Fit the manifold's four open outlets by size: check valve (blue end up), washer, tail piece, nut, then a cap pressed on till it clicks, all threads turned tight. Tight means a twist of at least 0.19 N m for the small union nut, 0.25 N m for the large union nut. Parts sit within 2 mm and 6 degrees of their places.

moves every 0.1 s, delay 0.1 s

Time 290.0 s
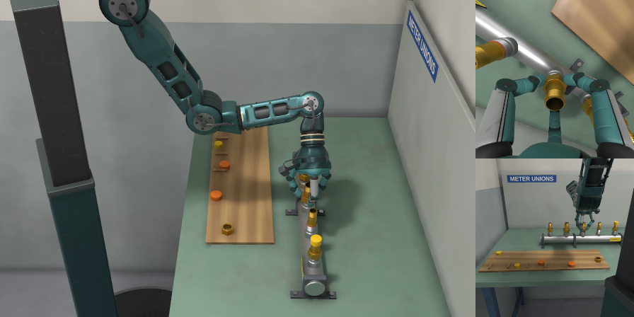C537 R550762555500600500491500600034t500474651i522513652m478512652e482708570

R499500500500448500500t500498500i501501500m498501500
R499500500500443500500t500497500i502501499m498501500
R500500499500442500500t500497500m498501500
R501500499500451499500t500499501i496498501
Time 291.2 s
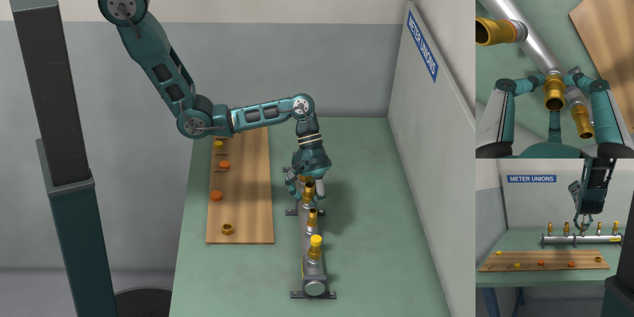C537 R550762555500600501471499596033t500474651i521512651m478513651e477711570

R501499500499499501500t500499500i500500501m501500500
R500499500500465501500i501500500m499500500
R499500499500448500500t500498500i501500499m498501500
R499500499500443500500t500498500i501501499m497502500
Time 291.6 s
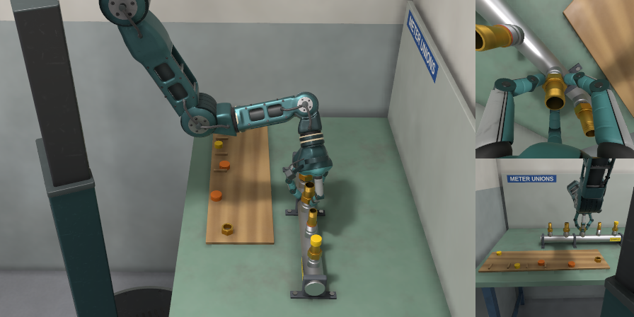C537 R550762555499600500461500592036t500473651i523513652m478513651e479710570

R499500499500442500500t500497500i502501500m497502500
R500500500500451499500t500498501i500500501m500500501
R501500500500467499500t500504500i494497499m506497499
R500500500500496500500t500508498i490494496m510494496
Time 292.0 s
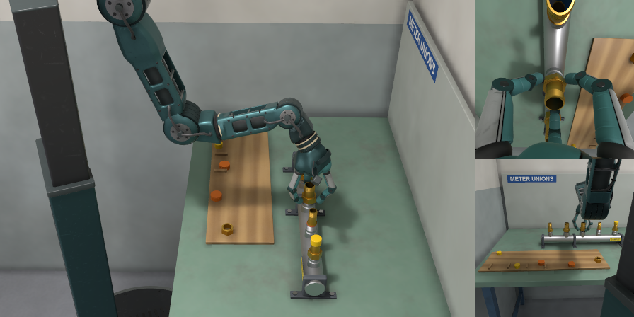C537 R550762555500600500409500542041t500470652i524514652m475514652e469714567

R499501500500528500500t500509497i488493495m512493495
R500500500500550500500m510494496
R500500500500558500500t500507498i489494496m511494496
R501500500500559500500
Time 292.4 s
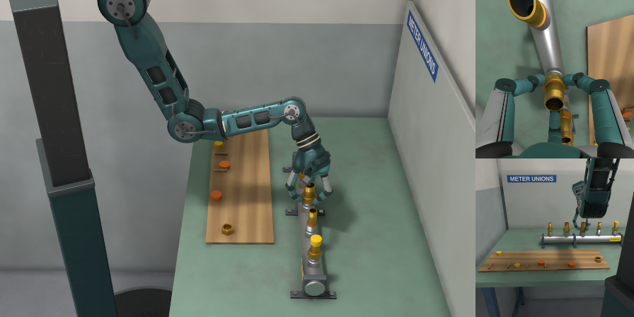C537 R550762555500600500434500575033t500474651i521512651m478512651e471713568

R501500500500559500500
R500499500499537500500t500503499i495497498m505497498
R500499500499498500500t500500499i500500499m500500499
R500500500500465500500t500499500i501500500m499500500
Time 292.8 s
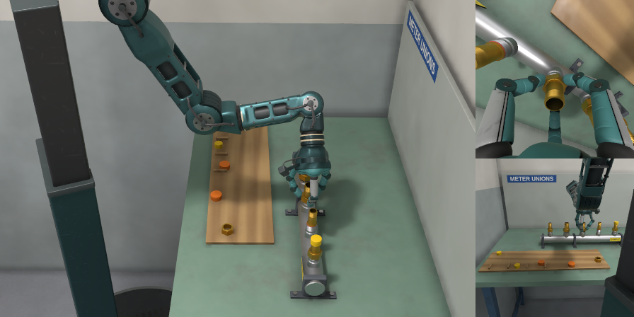C537 R550762555500600500492500600034t500474651i521512652m478513651e482708570

R500500499501448500500t500498500i501501500m498501500
R499500499500443500500t500497500i501501500m498501500
R500500499500442500500t500497500i502501500m497501500
R500500500500451499500t500502501m498501501
